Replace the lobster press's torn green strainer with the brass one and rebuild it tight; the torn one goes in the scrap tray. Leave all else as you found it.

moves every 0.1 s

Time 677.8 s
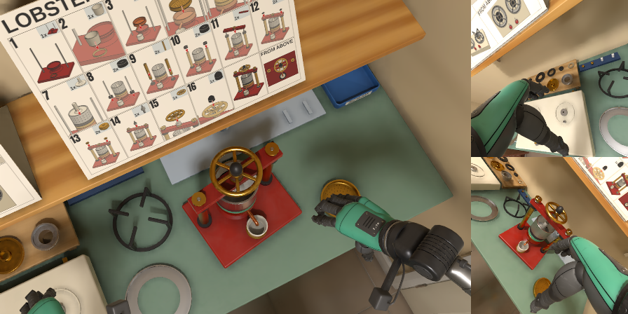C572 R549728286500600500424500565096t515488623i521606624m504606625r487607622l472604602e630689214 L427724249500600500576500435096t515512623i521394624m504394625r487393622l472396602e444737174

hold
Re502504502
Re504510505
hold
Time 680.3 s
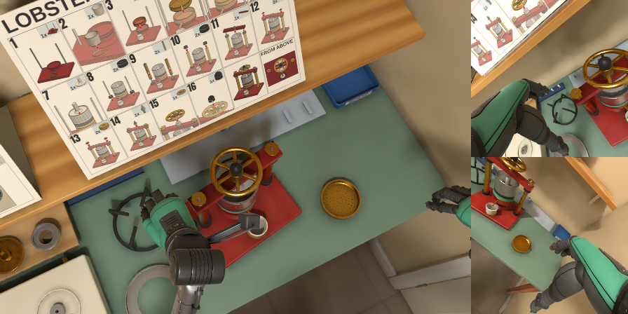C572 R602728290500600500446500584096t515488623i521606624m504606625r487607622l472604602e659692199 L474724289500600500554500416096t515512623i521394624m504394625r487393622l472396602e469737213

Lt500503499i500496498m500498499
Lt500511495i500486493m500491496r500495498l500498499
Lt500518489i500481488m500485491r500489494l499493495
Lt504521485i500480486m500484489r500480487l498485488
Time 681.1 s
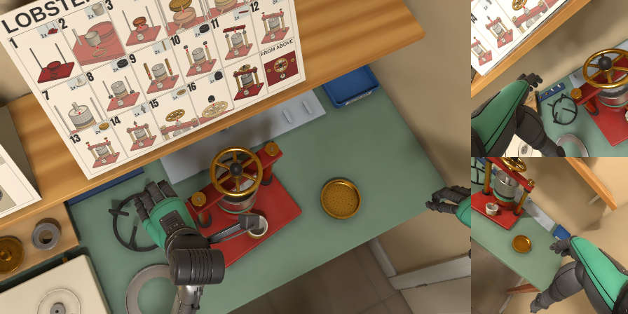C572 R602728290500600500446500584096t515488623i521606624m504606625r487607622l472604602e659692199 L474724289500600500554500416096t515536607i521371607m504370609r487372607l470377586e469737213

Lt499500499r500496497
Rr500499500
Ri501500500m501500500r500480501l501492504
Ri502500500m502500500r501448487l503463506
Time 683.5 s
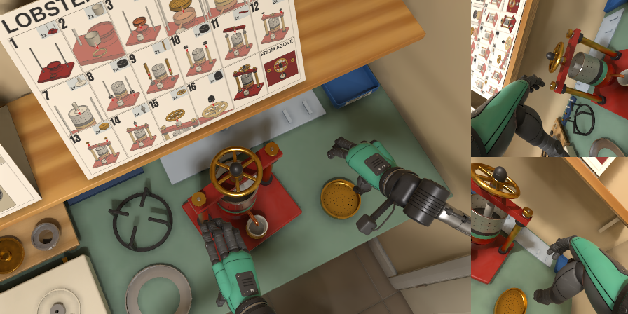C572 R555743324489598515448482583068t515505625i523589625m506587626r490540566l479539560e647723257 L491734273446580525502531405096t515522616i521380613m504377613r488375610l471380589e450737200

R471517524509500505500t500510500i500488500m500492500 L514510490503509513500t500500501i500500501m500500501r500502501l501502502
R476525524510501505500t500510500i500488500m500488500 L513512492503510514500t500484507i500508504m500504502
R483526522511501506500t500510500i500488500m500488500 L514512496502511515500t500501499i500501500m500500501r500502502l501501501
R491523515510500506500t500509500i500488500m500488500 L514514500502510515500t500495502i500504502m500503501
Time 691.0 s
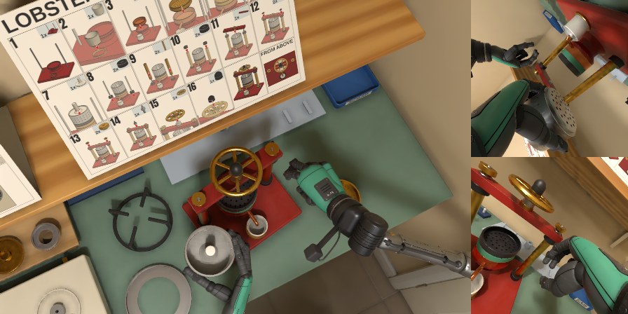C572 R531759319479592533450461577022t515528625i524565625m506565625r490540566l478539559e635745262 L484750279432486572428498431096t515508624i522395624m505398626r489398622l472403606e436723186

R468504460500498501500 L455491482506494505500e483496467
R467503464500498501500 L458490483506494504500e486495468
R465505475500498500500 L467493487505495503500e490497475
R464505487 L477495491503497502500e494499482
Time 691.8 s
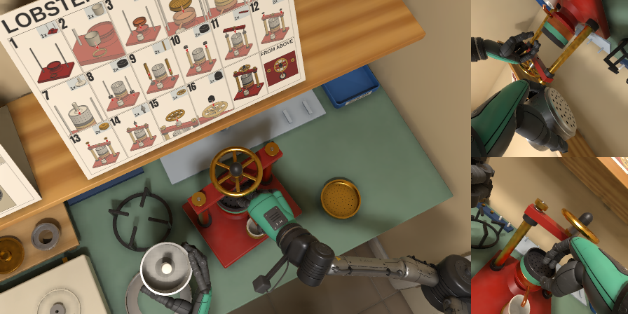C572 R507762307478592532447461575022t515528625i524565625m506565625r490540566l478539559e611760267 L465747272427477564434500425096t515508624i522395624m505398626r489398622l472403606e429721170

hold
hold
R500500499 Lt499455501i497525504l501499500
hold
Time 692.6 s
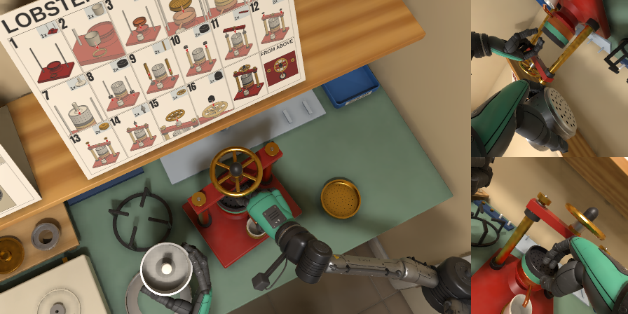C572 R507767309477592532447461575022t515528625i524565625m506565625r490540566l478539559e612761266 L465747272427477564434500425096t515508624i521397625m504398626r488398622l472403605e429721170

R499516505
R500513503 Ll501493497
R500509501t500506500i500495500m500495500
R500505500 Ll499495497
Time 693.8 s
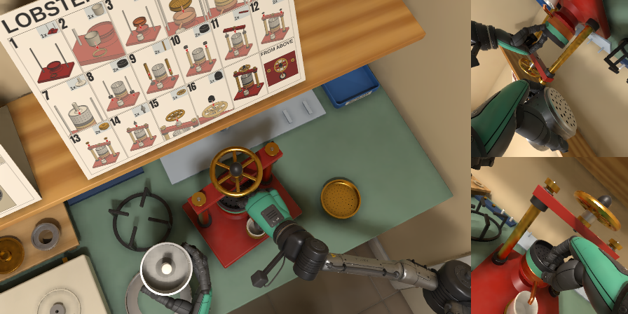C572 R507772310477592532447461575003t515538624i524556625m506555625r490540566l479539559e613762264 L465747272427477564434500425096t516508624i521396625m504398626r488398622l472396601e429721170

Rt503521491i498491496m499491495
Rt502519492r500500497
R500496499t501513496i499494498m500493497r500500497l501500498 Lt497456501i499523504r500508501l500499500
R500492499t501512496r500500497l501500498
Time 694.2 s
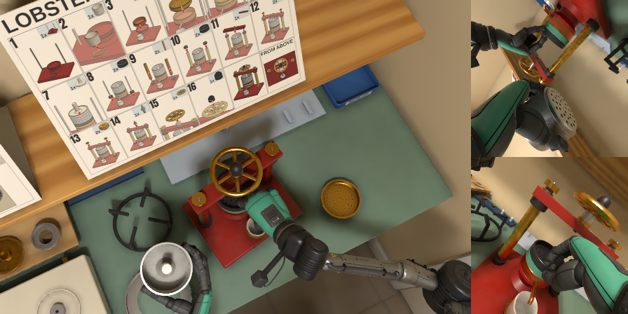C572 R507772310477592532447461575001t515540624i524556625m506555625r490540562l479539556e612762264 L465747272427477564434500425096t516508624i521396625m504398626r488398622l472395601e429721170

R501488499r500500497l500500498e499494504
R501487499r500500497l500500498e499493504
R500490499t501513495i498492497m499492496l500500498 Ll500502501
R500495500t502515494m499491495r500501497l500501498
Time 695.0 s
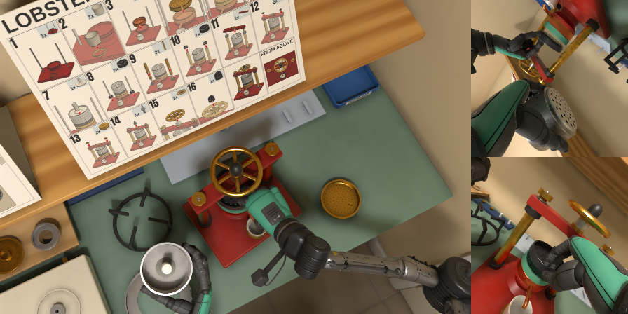C572 R507767310477592532447461575001t515540624i524555625m506556625r490541557l478541552e612760266 L465747272427477564434500425096t516508624i521396625m504398626r488398622l472395602e429721170

R512498489501500501500
R522499483503500502500r500502499l500501499
R531499479504500503500
R537500482503500503500
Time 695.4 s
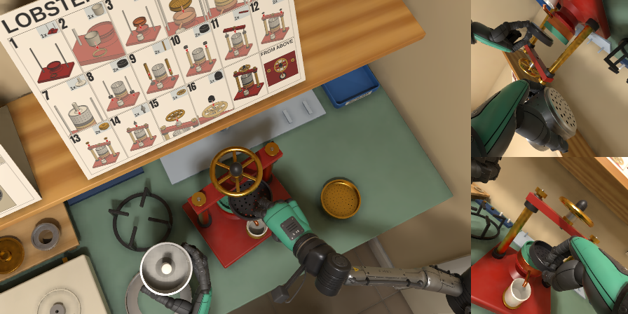C572 R517767303474590536448456573000t515540624i524555625m506555625r490543556l478542551e623758262 L465747272427477564434500425096t516508624i521396625m504398625r488398622l472395601e429721170

R542502491502500502500
R543506502e551452485
R540513510e543444487
R530523511e527457490
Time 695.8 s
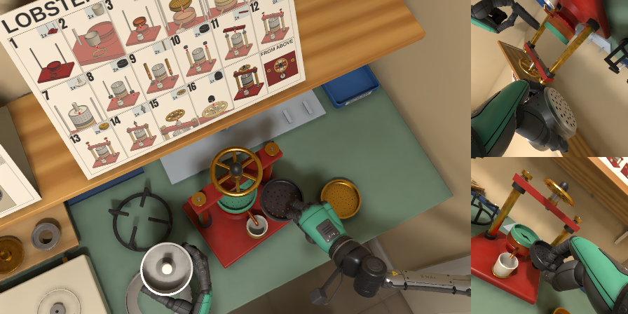C572 R535771305473589538449454573000t515540624i524555625m505555625r490543556l478542551e644740255 L465747272427476564434500425096t516508624i521396625m504398625r488398622l472395601e429721170

R516533507e510486494 Lt496456501m500517500r501509502
R506537503
R501537501
R500530500500500500500
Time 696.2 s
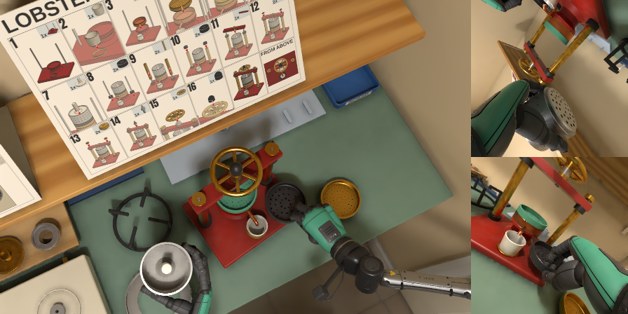C572 R538788307473589537449454573000t515540624i524555625m505555625r490543556l478542551e646741252 L465747272427477564434500425096t515508624i521396625m504398626r488398622l472395601e429721170

R501521499
R501512500t501509497i499495498m500495497
R500506499t499500500i500499500m500499500
R500502499t500499500i500501500m500501500
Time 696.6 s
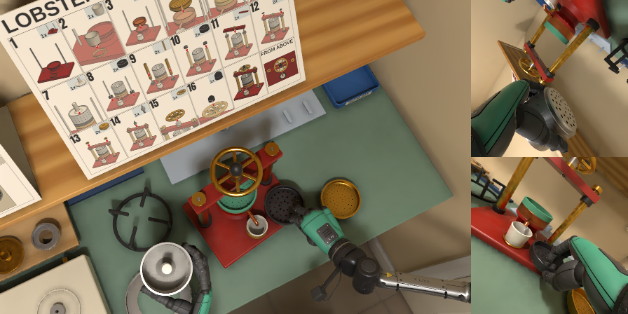C572 R538792306473589537449454573003t514539624i524557625m506557626r490543556l478542551e646745251 L465747272427477564434500425096t515508624i521396625m504398626r488398622l472395601e429721170

Rt500498500i500502500m500501500
Rt500498500i500502500m500502500
Rt500497500i500503500m500502500
Rt500491500i500508500m500508499r500500503l500499503
Ri500506500r500499504
Rm500505500r500497505l501498506
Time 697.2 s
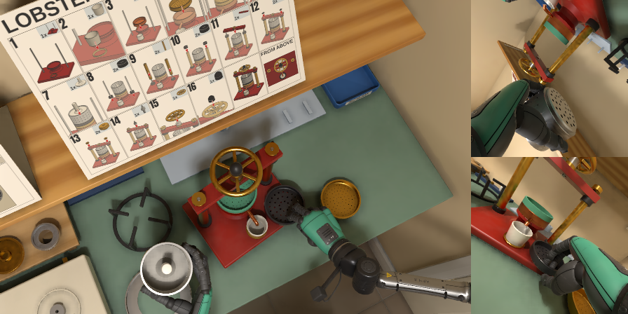C572 R538793306473589537449454573018t514531624i524564625m506564625r490542558l478541553e646745251 L465747272427477564434500425096t515508624i521396625m504398626r488398622l472395601e429721170

Rr500498505l500499504
Rt501499500r500500504l500500503 Lt496457501i500522504r500508501
R500494500m501500500r500501503l500500502
R500485499r500500502
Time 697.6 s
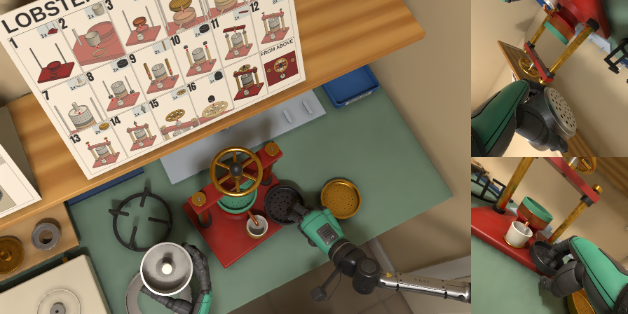C572 R538792307473589537449454573021t515529624i524565625m506565626r490541564l478540557e646745251 L465747272427477564434500425096t515508624i521396625m504398626r488398622l472395601e429721170

R500473499r500500502
R500461499l501500501
R494456500r500499501
R484459501499500499500r500499501
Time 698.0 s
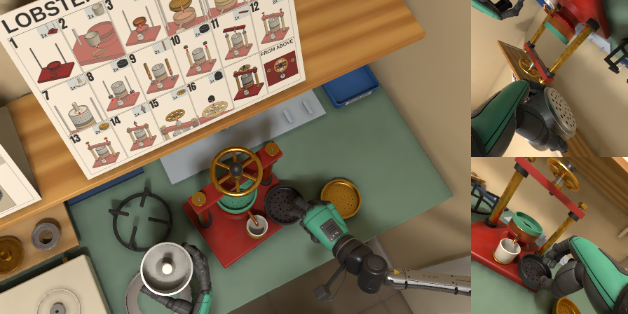C572 R537777306473589537449454573022t515529624i524565625m507565625r490541565l479540559e646738254 L465747272427476564434500425096t514508624i521396625m504398626r488398622l472395601e429721170

R474469502l500499501
R465483502498500498500
R460493502498500498500e451540518
R458498501498500498500e450530516
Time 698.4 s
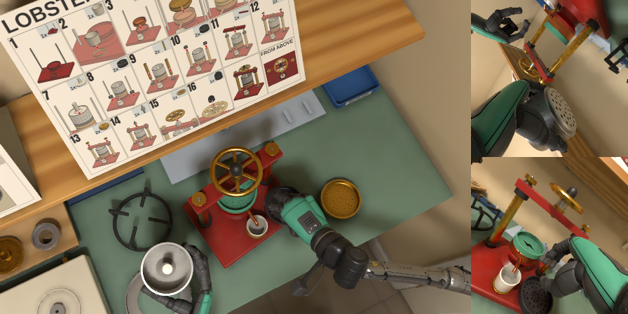C572 R522768307476591534447458574022t515529624i524565625m507565625r490540566l479539559e630754260 L465747272427477564434500425096t514508624i521396625m504398626r488398622l472395601e429721170

R463500500e456521512
R471499500499500499500
R483500500 Lt498457501r500509502
R493499500
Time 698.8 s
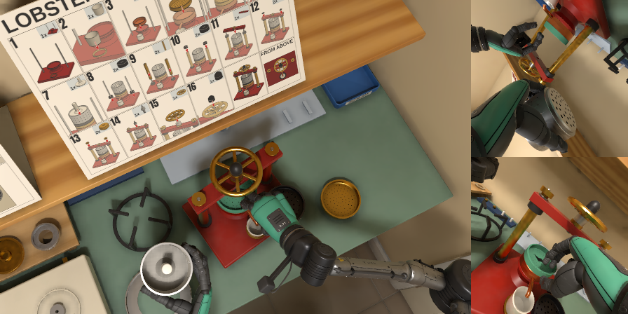C572 R509769307478592532446461575022t515529624i524565625m507565625r490540566l479539560e615760265 L465747272427477564434500425096t514508624i521396625m504398626r488398622l472395601e429721170

hold
R501499499
hold
hold
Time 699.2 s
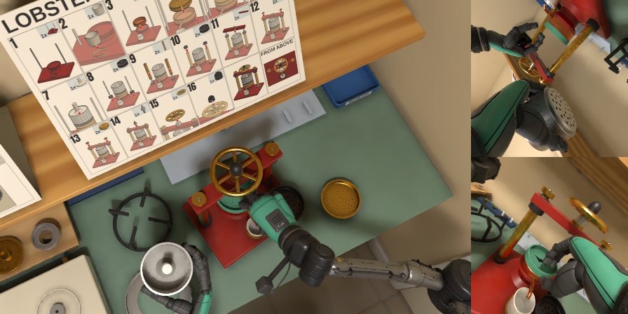C572 R509769307477592532446461575022t515529624i524565625m507565625r490540566l479539560e614761265 L465747272427477564434500425096t515508624i521396625m504398626r488398622l472395601e429721170

R498507505
R495514509
R496516507500500501500
R498514504t500502501i500497500m500497500
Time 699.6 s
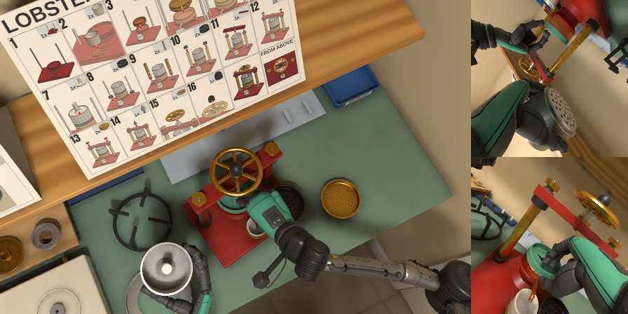C572 R507774310477592532447461575022t515529624i524565625m507565625r490540566l479539560e614762264 L465747272427477564434500425096t515508624i521396625m504398626r488398622l472395601e429721170

R500509501t500504500i500495500m500495500
R500504499t500504500m500494500
Rt500505500i500495500m500494500
Rt500504500i500495500m500494500
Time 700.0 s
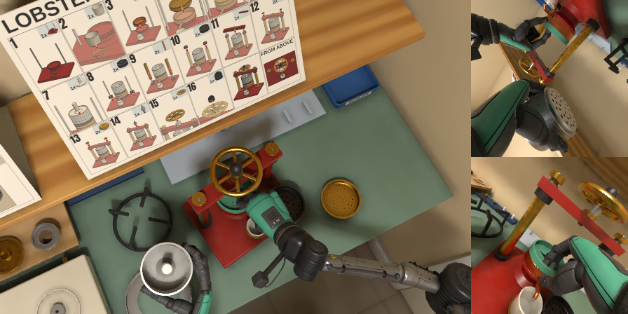C572 R507776310477592532447461575012t515533624i524560625m507559626r490540566l479539560e614763263 L465747272427477564434500425096t515508624i521396625m504398626r488398622l472395601e429721170

Rt500504500i500495500m500494500 Lt499457501i498521504
Rt500505500i499494500m500494500
Ri499500500m500499499
Rt500505500
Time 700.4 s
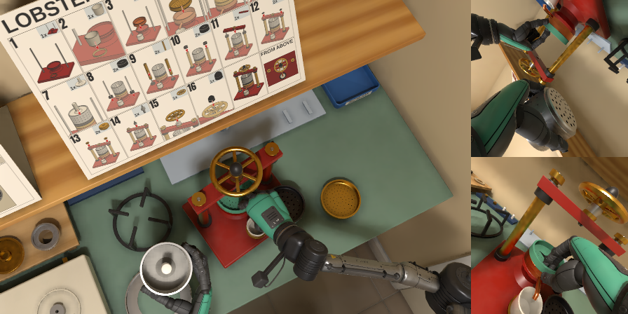C572 R507776310477592532447460575004t515537625i524556626m507555626r490540566l479539560e614763263 L465747272427477564434500425096t516508624i520396624m504398626r488398622l472395601e429721170

Rt500506498i499495498m499494497r500500499
Rt501513495i498490497m499490496r500500497l501500498
Rt502518492i498487495m498486494
Rm499488494r500500497l501501497
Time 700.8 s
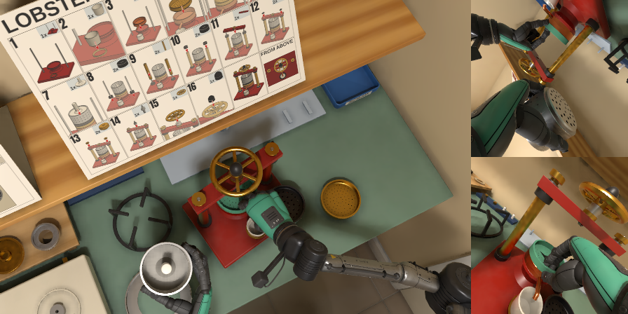C572 R507776310477592532447461575000t515538624i524554625m506554626r490540564l479539558e614763263 L465747272427477564434500425096t516508624i520396624m504398626r488398622l472395601e429721170

R501494499t502519493i498489496r500500497l501500497
R501489499r500500497 Lt497458501i500522504
R501487499r500500497l500500498
R500488499t501516494i498492497m498490496r500500497l500500498
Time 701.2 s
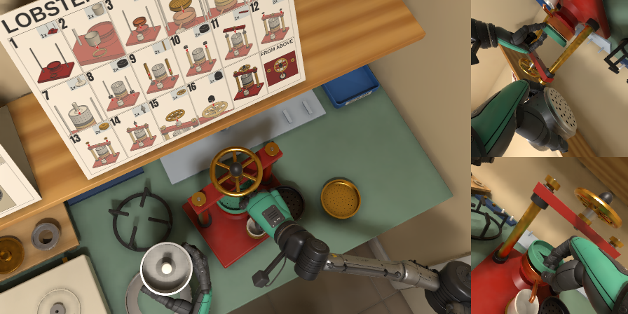C572 R507773310477592532447461575000t515538624i524553625m508554626r490540560l479539555e613762264 L465747272427477564434500425096t516508624i521396625m504398626r488398622l472395601e429721170

R500491500t501513495i498494498m498492497l500500498
Rt501515494i498493497m498491496r500501497l500501498
Rt501518493i498492496m498489494l500501498
Rt502520492i498490496
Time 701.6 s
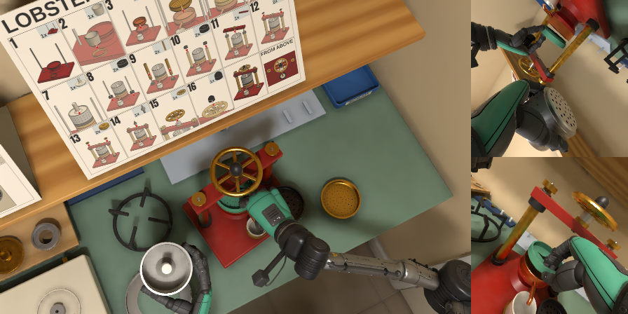C572 R507771310477592532447461575001t515538624i523553625m506554626r491540557l479540552e613762264 L465747272427477564434500425096t516508624i521396625m504398626r488398622l472395601e429721170

R502498497r499501499l500501499
R507498489502500501500l500501499 Lt496458501
R514497480503501502500r499502499
R522495472505501502500e528495490
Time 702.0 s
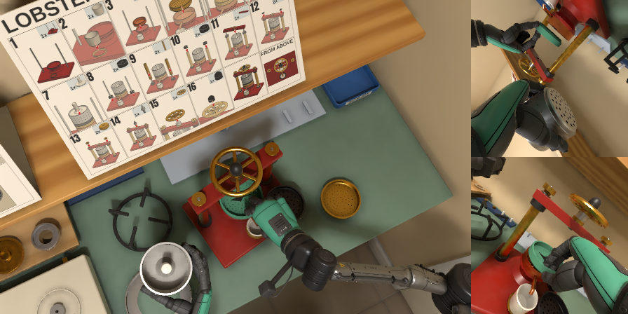C572 R511771304475590535448457574000t515538624i523553626m505554626r490542556l478541551e617762262 L465747272427477564434500425096t515508624i521396625m504398626r488398622l472395601e429721170

R529495469505502503500e535490488
R538497480504504502500
R545499494503507501500
R548500508501509501500
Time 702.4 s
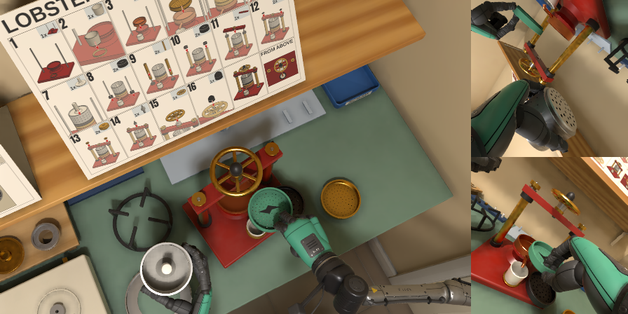C572 R528770299476587542455452575000t515538624i523553626m505554626r490542556l478541551e634754257 L465747272427476564434500425096t515508624i521396625m504398626r488398622l472395601e429721170

R547501519500511500500
R543501528500512499500
R539501534500512499500
R533502540500511500500
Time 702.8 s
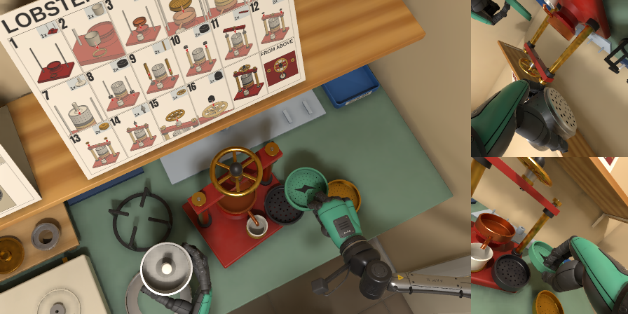C572 R547770312483588545469452582000t515538624i523553626m505554626r490542556l478541551e647735254 L465747272427476564434500425096t515508624i521396625m504398626r488398622l472395601e429721170

R526502545500511500500e500491502
R520502549500511500500t501519492m500488493r500501500e493515503
R517502551501511500500e488528504 Lt495458501i500521504r501508501
R516502552501511500500e484529506
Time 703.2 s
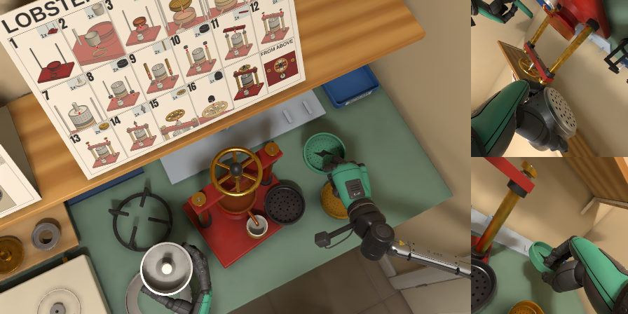C572 R556772334491588547483452586000t514538624i523553626m504553626r490543556l478541551e645738255 L465747272427477564434500425096t515508624i521396625m504398626r488398622l472395601e429721170

R515502552501510500500e480527509
R514501551501510500500e478524510
R515503551501511500500e474522512
R515501551502511500500 Lm500518500r500510502
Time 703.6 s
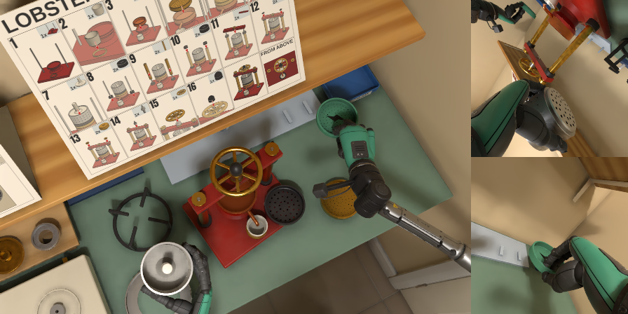C572 R563774356498588547497453588000t514538624i523553626m504553626r490543556l478541551e635748259 L465747272427477564434500425096t514508624i521396625m504398626r488397622l472395601e429721170

R515502551502510499500
R515502551502510499500
R514501548501510500500
R510500537501508500500
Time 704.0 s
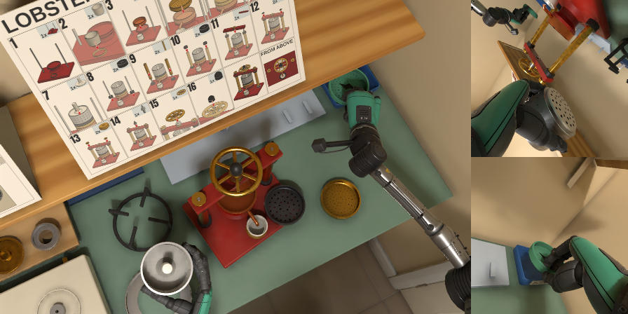C572 R570775377505588547509453588000t514538624i523553626m504553626r490543556l478541551e621753266 L465747272427477564434500425096t514508624i521396625m504398626r488397622l472395601e429721170

R506500525502505500500 Lt498458501r500509502
R503499513
hold
hold
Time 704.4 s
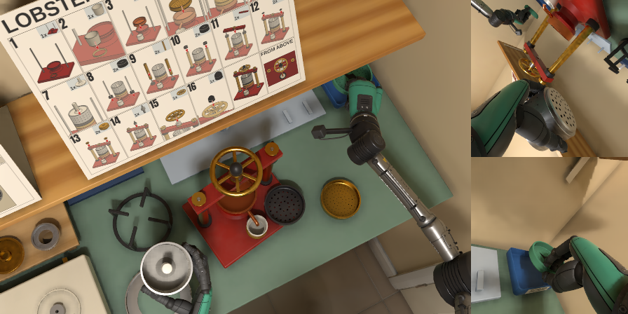C572 R571776382507588548512452587000t514538624i523553626m504553626r490543556l478541551e616754269 L465747272427477564434500425096t514508624i521396625m504398626r488397623l472395601e429721170

hold
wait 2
R500498499
hold
R500498499500501500500 Lt499458502i499520504m499518500
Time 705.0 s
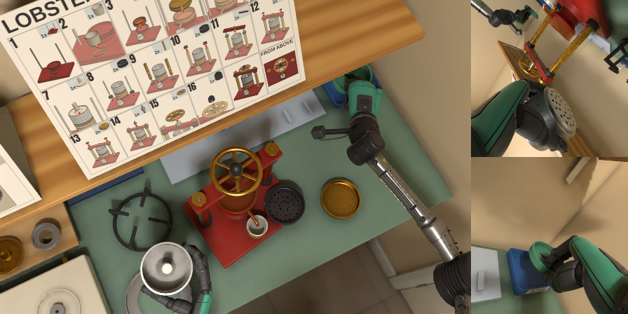C572 R571776382507588548512452587000t514538624i523553626m504553626r490543556l478541551e616754269 L465747272427477564434500425096t514508624i521396625m504398626r488397623l472395601e429721170

hold
hold
hold
R502504507500499500500t501518493i498490496
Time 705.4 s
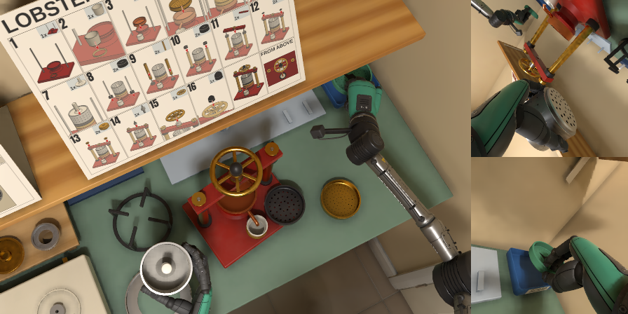C572 R571776383507588548512452587000t514538624i523553626m504553626r490543556l478541551e615754269 L465747272427477564434500425096t515508624i521396624m504398626r488398623l472395601e429721170

R505511517499499501500
R507520527498499502500
R507526532498498502500
R505530523498499501500
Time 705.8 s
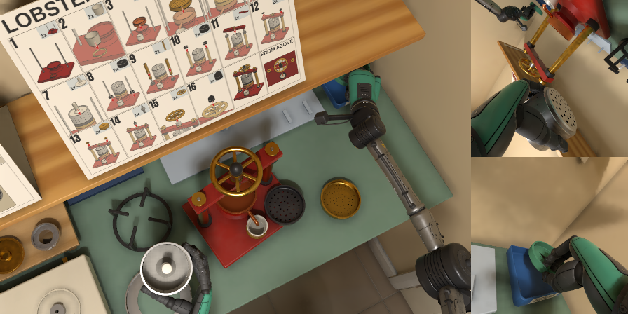C572 R573786394504590544511456589000t514538624i524553625m504553626r490543556l478541551e606752272 L465747272427477564434500425096t516508624i521396624m504398626r488398623l472395601e429721170

R503531511
R502525504
R501518500t500514495i498492497m501491495 Lt497459501m500518500r501508501
R501510499501500501500t500505499i499497499m501497499
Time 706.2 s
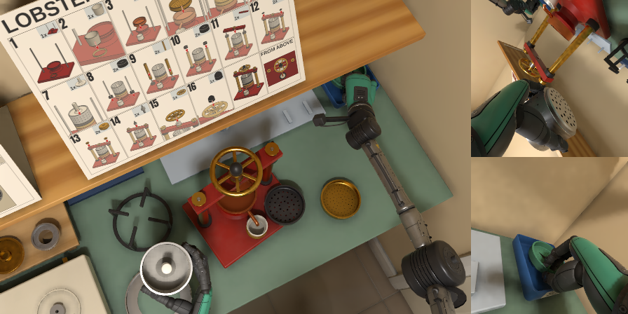C572 R573796396503590544512456589000t514538624i523553626m505553626r490543556l478541551e599753273 L465747272427477564434500425096t515508624i521396624m504398626r488398623l472395601e429721170

Rt500499500i500501500m500501500
R501500500t500499500m499501500
Rt500498500i500502500m499502500
Rt500498500i500502500
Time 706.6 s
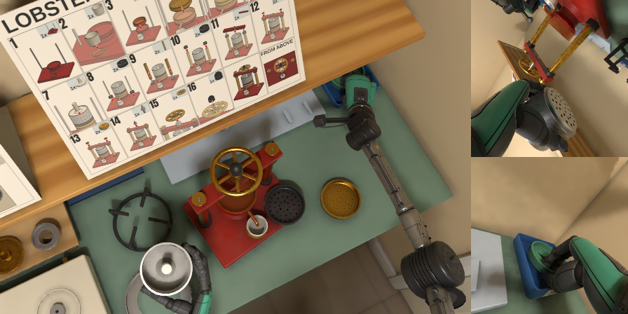C572 R573797396503590544512456589005t514536624i524555626m504556627r490543556l478541551e599753273 L465747272427477564434500425096t515508624i521396624m504398626r488398622l472395601e429721170

Rt500495500i500506500m499506499r500499501l500499501
Rt501493500m501505499r500500503l501498503
Rt501492501r500498506l501498505
Rt501493501m502501500r500499504
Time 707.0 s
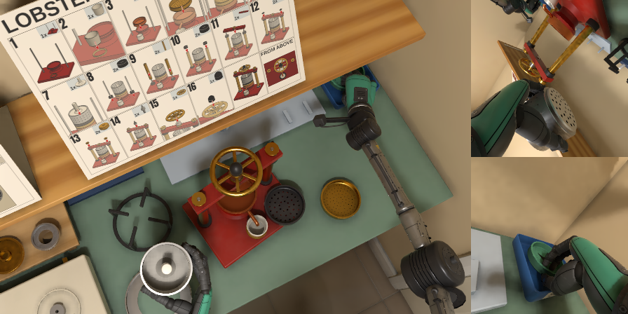C572 R573797396503590544512456589013t515533623i524561626m505561626r490542560l479539555e599753273 L465747272427477564434500425096t515508624i521396624m504398626r488398622l472395601e429721170

R500501499t501493501r500497504 Lt496459501r500509502
Rr500498503l500500502
R500501500t501493501r500499503
R501501500r500500502l500500502e495506498
Rr500500502e492509496
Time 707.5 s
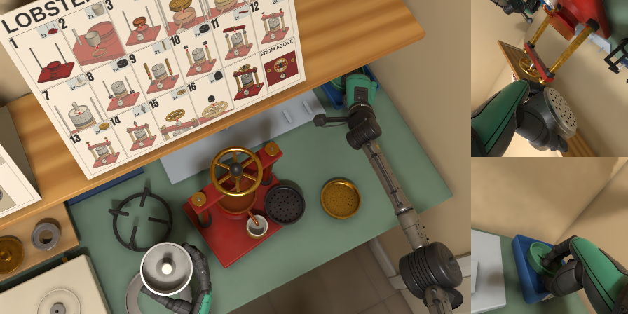C572 R573796396503590544512456589016t516531624i524561626m506561626r490540565l478539558e598753273 L465747272427477564434500425096t515508624i521396624m504398626r488398623l472395601e429721170

R501501500r500501502l500500502e491509496
R501500500t500494502e490508496
Re490508496
R501501499t499496502
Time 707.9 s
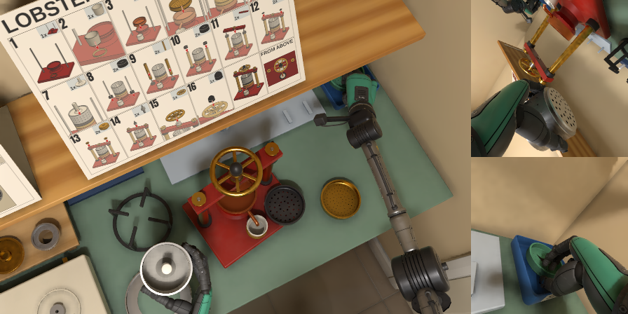C572 R573796396502590544511456589017t516529625i524561626m506561626r490540566l478539559e594757271 L465747272427477564434500425096t515508624i521396624m504398626r488398623l472395601e429721170

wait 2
Rt499497500
R501502500500500499500t498497500
hold
R501494500
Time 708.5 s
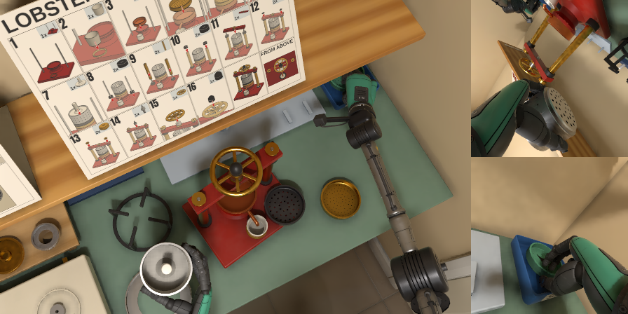C572 R573796396503590544511456589017t516530625i524561626m506561626r490541566l478539560e594757271 L465747272427476564434500425096t515508624i521396624m504398626r488398623l472395601e429721170

R502482499500501500500m500501499
R501466497500501500500t499501500i500501500
R499454493499500499500t500503500
R496459479498498499500t501502499i500503499m500503500
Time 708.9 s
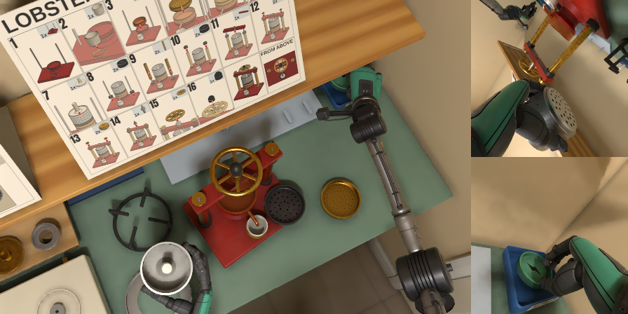C572 R573783395504590543512456589019t514528625i524562626m506562625r490541566l478539560e597757271 L465747272427477564434500425096t515508624i521396624m504398626r488398623l472395601e429721170

R492475462496495498500t501502499i500501499m500501500
R493490451496493498500t501499500i500503500m500503501 Lt495459501m501518500r501508501
R496498447497490499500t500499500
R499503445498489500500
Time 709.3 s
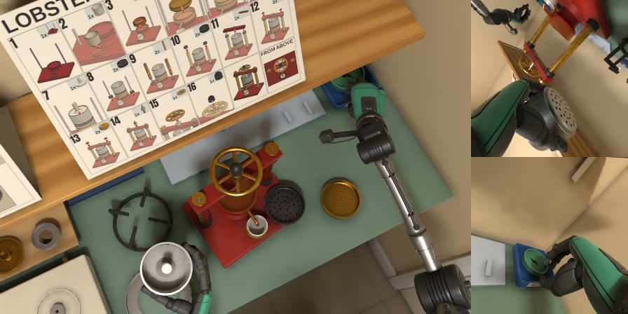C572 R571777376502592540502460592021t515529625i524564625m506565625r490541566l478539560e610766262 L465747272427477564434500425096t514508624i521396624m504398626r488397622l472395601e429721170

R500504444498488500500
R501505443499487500500
R501504444499487500500
R502504445499488500500
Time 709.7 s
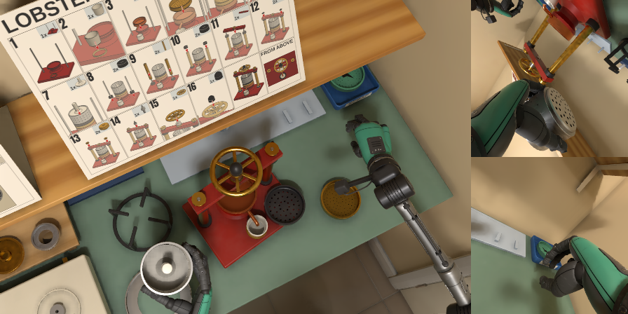C572 R571778352495592540485460590022t515529624i524565626m506565626r490541566l478539560e628771246 L465747272427476564434500425096t514508624i521396624m505398626r489397622l472395601e429721170

R502505445499488500500 Lt497460501m500519500r500509502
R502505444499488500500
R502505444498488500500
R502504446498488500500 Lt498459502
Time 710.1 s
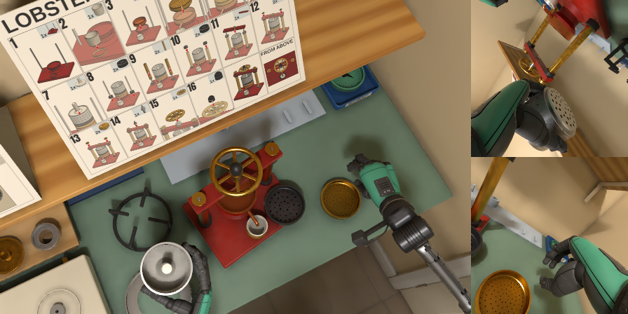C572 R572780328488592537469461587022t515529624i524565626m506565626r490541566l478539560e640771228 L465747272427476564434500425096t514508624i521396625m505398626r488398623l472395601e429721170

R502504448499488500500
R502504456499490500500
R502503467499493500500
R502502481500496500500
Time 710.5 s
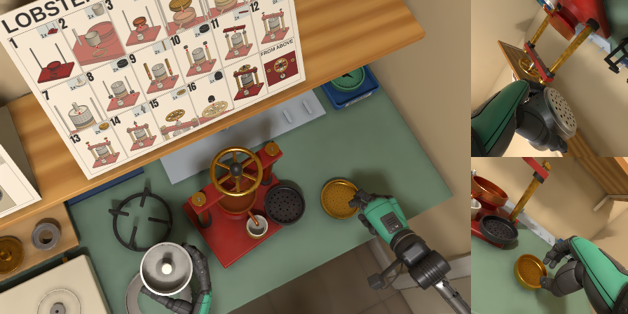C572 R573781308483592535457461582022t515529624i524565626m506565626r490541566l478539560e646768211 L465747272427476564434500425096t514508624i521396625m505398626r488398623l472395601e429721170

R501501493
Lt499459502m499518500r499508501
hold
hold
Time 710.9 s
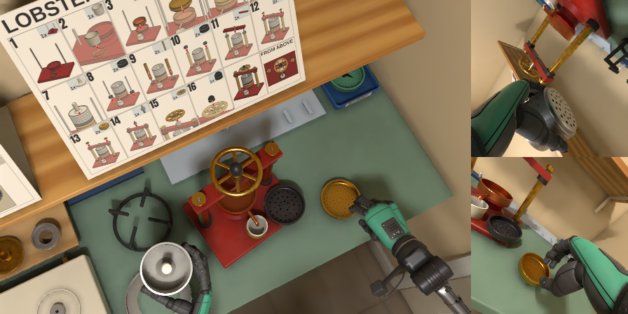C572 R573782307482592535456461581022t515529624i524565626m506565626r490541566l478539560e647768209 L465747272427477564434500425096t515508624i521396625m504398626r488398623l472395601e429721170

hold
hold
R501500499
hold
R500500500
